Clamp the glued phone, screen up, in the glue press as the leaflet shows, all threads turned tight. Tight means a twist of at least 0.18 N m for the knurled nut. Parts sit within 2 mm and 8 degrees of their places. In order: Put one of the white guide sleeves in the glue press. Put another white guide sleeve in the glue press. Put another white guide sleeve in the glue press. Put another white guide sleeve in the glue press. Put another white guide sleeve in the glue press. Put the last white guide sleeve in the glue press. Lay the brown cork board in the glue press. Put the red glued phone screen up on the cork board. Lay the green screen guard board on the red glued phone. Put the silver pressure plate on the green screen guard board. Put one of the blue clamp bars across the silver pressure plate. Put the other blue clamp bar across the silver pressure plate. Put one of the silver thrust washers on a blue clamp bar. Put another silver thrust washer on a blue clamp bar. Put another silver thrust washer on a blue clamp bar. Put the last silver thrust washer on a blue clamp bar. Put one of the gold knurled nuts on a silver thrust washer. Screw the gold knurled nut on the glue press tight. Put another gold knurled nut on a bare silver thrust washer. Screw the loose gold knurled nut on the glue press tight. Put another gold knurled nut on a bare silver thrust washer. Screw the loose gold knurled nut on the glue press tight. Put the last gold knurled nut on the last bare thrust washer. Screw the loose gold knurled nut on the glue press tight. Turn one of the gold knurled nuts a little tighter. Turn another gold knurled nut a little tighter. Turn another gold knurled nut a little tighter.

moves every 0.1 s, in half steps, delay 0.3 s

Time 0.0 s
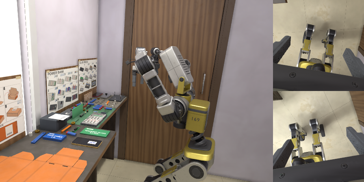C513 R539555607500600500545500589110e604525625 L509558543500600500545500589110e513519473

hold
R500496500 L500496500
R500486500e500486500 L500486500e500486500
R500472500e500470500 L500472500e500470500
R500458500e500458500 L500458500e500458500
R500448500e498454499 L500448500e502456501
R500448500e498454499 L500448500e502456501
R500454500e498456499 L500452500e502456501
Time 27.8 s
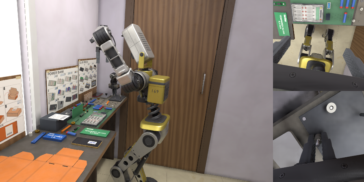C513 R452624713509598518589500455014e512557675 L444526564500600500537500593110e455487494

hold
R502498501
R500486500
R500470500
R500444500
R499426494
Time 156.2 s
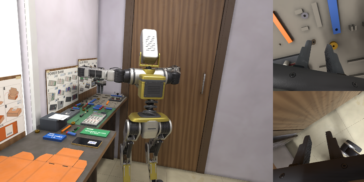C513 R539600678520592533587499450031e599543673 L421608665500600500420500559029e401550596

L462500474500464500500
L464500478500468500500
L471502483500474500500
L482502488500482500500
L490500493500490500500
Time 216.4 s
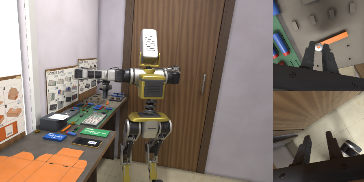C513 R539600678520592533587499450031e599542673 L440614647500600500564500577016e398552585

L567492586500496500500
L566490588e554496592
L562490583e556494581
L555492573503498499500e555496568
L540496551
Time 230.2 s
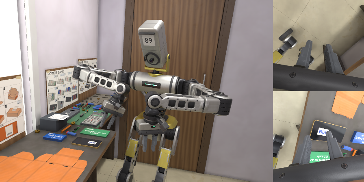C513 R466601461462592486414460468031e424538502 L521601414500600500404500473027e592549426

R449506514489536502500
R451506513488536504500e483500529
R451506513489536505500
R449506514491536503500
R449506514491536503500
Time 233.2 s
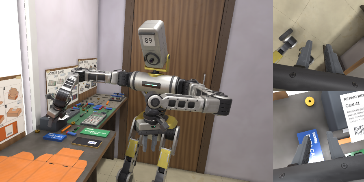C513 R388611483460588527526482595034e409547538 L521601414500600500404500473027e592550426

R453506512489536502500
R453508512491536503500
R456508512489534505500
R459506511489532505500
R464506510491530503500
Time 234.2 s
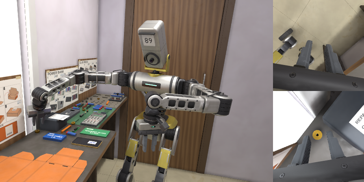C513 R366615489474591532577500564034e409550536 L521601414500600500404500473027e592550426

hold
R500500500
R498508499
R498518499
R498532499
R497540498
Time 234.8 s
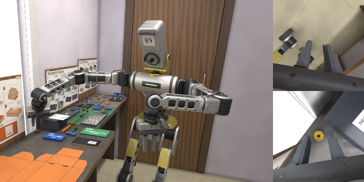C513 R365616489474591531577500564034e409551536 L521601414500600500404500473027e592550426

R498536499
R498526499
R500518500
R500514500
R500508500
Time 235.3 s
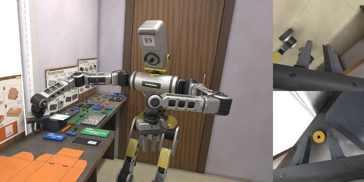C513 R365625489474591532577500564034e410554533 L521601414500600500404500473027e592550426

hold
R500500500
R500500500500500500483
hold
hold
hold
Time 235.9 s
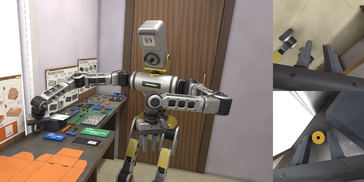C513 R365627489474591531577500564034e410555533 L521601414500600500404500473027e592550426

R500498500
R500490500
R500476500500500500490
R506454499
R514436497
R536428493
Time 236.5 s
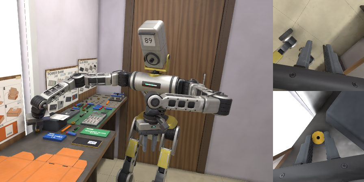C513 R364626489474591531577500564023e410555533 L521601414500600500404500473027e592550426

R557432487
R573440484
R579450483
R576458484e501478498
R567464487e501482498
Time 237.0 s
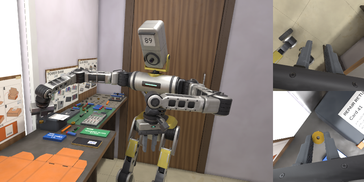C513 R374609487474591531577500564023e409549537 L521601414500600500404500473027e592550426

R548474489
R531484494
hold
R503498499
hold
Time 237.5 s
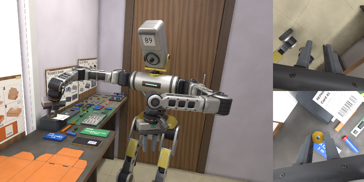C513 R390600483474591531577500564023e409545538 L521601414500600500404500473027e592549426

hold
R500500500 B496500500
B483500500
B467500500
B457500500
B457500500
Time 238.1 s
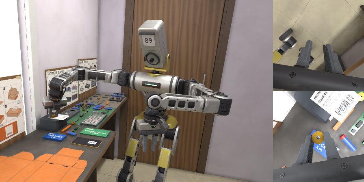C513 R392599484474591532577500564023e410545538 L522601414500600500404500473027e593549426

B468500500
B484500500
B497500497
B502500491
B502500484
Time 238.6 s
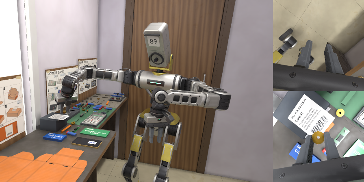C513 R400599502474591531577500564023e417545555 L530600432500600500404500473027e601549444

B501500477
B500500470
R499500502 L497500501 B500500463
B500500456
B500500450
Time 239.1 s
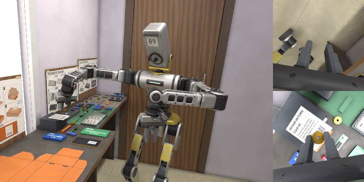C513 R397599509476591533580500560023e418545561 L523601433500600500402500478027e596549442

B499500445
B499500439
R501500503 B500500434
R501500503500502500500 B500500430
B500500426
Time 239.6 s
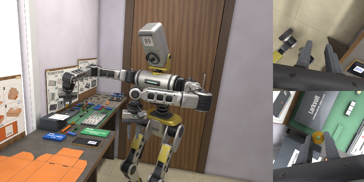C513 R392599537482591537590500544023e421545583 L502601439500600500400500496027e577549435

L499500502 B500500422
B500500420
B500500418
B500500416
B500500414
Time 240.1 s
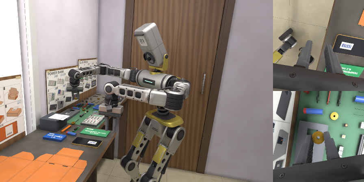C513 R393599580493591540598500518023e434545616 L473601456500600500403500523027e545549432

B500500413
B500500414
B500500415
R500500500 B500500416
B500500418
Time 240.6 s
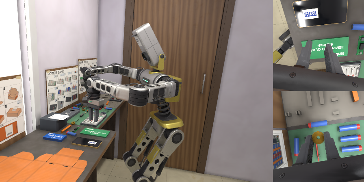C513 R409599627506591540599500486023e459545648 L446601484500600500415500553027e507549439

B500500420
B500500423
B500500427
B500500431
B500500436
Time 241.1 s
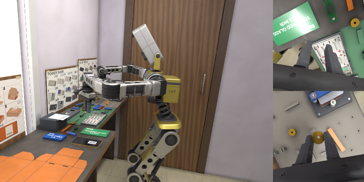C513 R438599665518591537590500457023e492545670 L430601518500600500435500576027e474549457

B500500441
L499500497 B500500446
R498500499 B500500452
B500500458
B500500465
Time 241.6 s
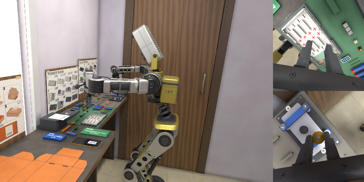C513 R468599688526591531577500437023e523545680 L425601547500600500455500589027e453549478

B500500471
R498498499 B500500478
B500500485
L499500497 B500500493
R498500499
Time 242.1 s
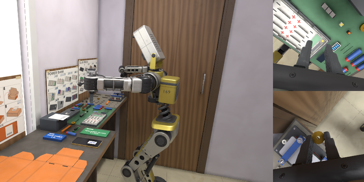C513 R487599697530591528568500427023e542545683 L425601563500600500468500595027e443549492

R498500499500498500500
hold
hold
R490504493
R480512484
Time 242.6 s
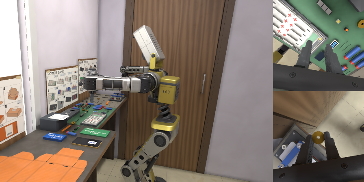C513 R489599698530591527567500426023e545545683 L425601565500600500469500595027e441550495

R461522469
R446530459
R437534453500498500500
R440534453
R454526464
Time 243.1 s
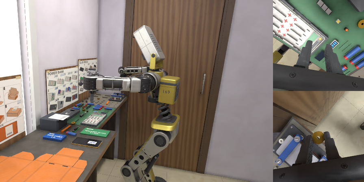C513 R484602694530591527567500426023e540545682 L426601565500600500469500595027e441550495

R471516478
R487506491
hold
hold
R498504499
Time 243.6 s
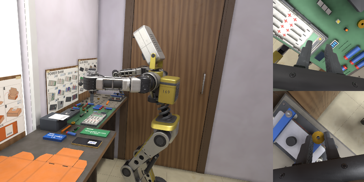C513 R472609685530591528568500426023e527548677 L425601565500600500469500595027e441550495

R495508497
R492508497
R492508497
R494506498
R498506499
R500506500
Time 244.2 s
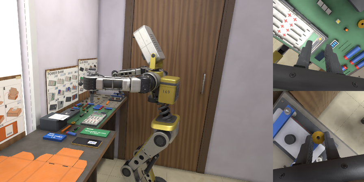C513 R471610684530591527568500426023e525549677 L426601565500600500469500595027e441550495

R500506500
R500506500
R500508500
hold
hold
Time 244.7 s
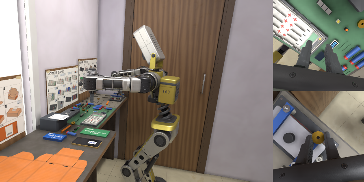C513 R470612684530591528568500426023e524550676 L426601565500600500469500595027e441550495

hold
R500502500
R500504500
hold
R502502501500500500510
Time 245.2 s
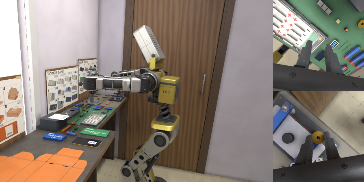C513 R470613684530591528568500426023e524550676 L426601565500600500469500595027e441550495

R502500501500500500509
R500500500499500502500
R498502499489500512500
R500504500480500523500
R502504501475500527500
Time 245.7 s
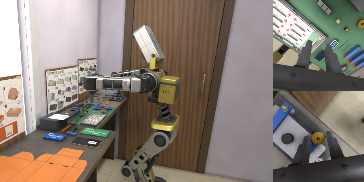C513 R470614684530591527568500426032e524551676 L426601565500600500469500595027e441550495

R500502500474500528500
R500502500474500528500
R500502500476494525500
R500500500484464516500
R500500500494438506500
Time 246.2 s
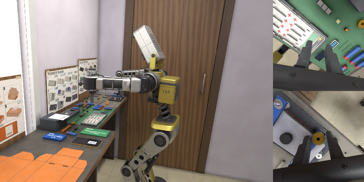C513 R470615684510599509568500426032e535551680 L425601565500600500469500595027e441550495

R498500499500452500500
R500500500500488500484
R500500500500540500500
R500502500500582500500e500496500
R500502500500604500500
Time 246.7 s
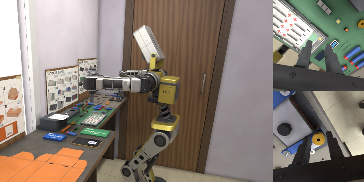C513 R470615684500600500587500451032e542552682 L425601565500600500469500595027e441550495

R500502500500608500500
R500502500500608500500
R500504500500606500500
R500504500500606500500e500498500
R500504500500608500500
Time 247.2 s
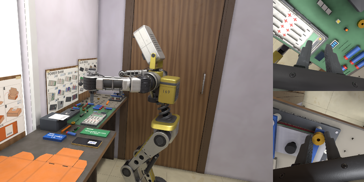C513 R470615684500600500527500404025e542552682 L426601565500600500469500595027e441549495

R500504500500608500500
R500504500499606502500
R500504500499606502500
R500504500498608499500e500496500
R500504500498608499500
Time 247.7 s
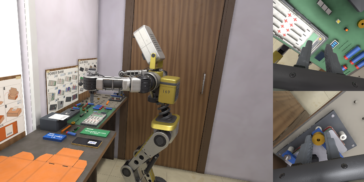C513 R470615684500600501435500424025e542552682 L426601565500600500469500595027e441549495

R502504501500608500500
R502504501500608500500
R502504501500608500500
R502504501500606500500
R502504501500606500500
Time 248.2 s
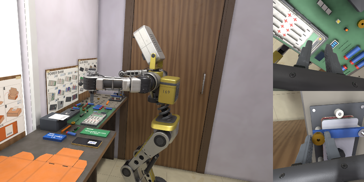C513 R470615684500600500401500512025e542552682 L426601565500600500469500595027e441550495

R502504501500608500500e497496501
R502504501500600500500
R502504501500564500500
hold
R502504501500504500500
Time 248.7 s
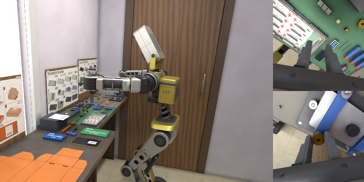C513 R470615684500600500454500589025e542552682 L426601565500600500469500595027e441550495

hold
R502502501500492500510
R502502501500454500507
R500500500500412500500
R500498500500390500500
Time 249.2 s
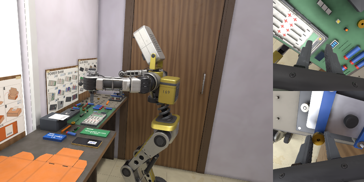C513 R470615684500600500471500596025e542552682 L426601565500600500469500595027e441550495

R500498500500386500500
R500500500500386500500
R500500500500386500500e500494500
R500500500500388500500
R500500500502388501500
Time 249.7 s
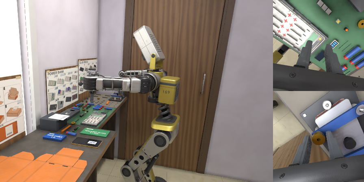C513 R470615684500600500410500543032e542553682 L426601565500600500469500595027e441550495

R500502500502386501500
R500500500500386500500
R500500500500386500500
R500500500500386500500
R500500500500386500500e497492501
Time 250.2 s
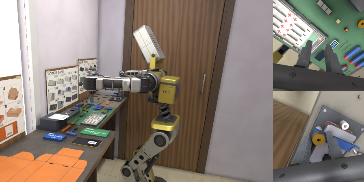C513 R470615684500600500417500444032e542552682 L426601565500600500469500595027e441549495

R500500500500388500500
R500498500500388500500
R500500500500386500500
R500500500500386500500
R500500500500386500500
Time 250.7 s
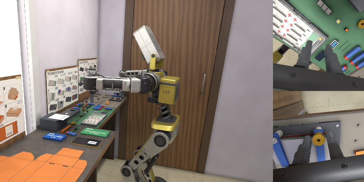C513 R470615684500600500506500400032e542552682 L425601565500600500469500595027e441550495

R500500500500386500500
R500500500500386500500
R500500500500388500500e500496500
R500500500500388500500
R500500500500386500500
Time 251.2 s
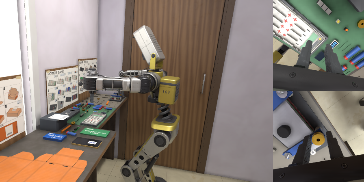C513 R470615684500600500589500455032e542552682 L426601565500600500469500595027e441550495

R500502500500386500500
R500500500500386500500
R500500500500394500500
R500500500500432500500
R500500500500482500484
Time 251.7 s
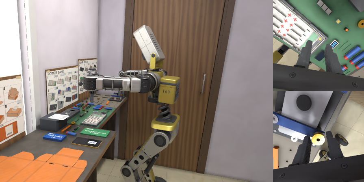C513 R470615684500600500585500553032e542552682 L426601565500600500469500595027e441549495

R500500500500542500500e497492501
R500500500500588500500
R500500500500610500500
R499500502500614500500
R502500501500614500490
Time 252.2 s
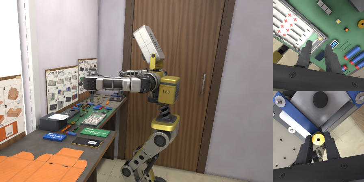C513 R470615684500600500573500568024e542552682 L426601565500600500469500595027e441550495

R502500501500614500500
R502500501500614500500
R502500501500614500500e497496501
R502500501500614500500
R502500501500614500500
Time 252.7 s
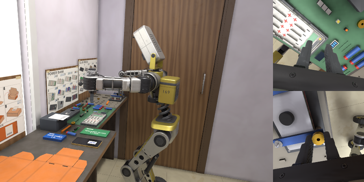C513 R470615684500600500596500472023e542552682 L425601565500600500469500595027e441550495

R502500501500614500500
R502500501500614500500
R502500501500614500500
R502500501500614500500e500498500
R503500499500614500500
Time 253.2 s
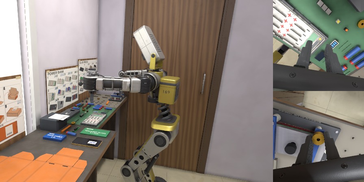C513 R470615684500600500524500403023e542552682 L425601565500600500469500595027e441550495

R503500499500614500500
R503500499500612500500
R503500499500612500500e497496501
R503500499500614500500
R501500498499614502500
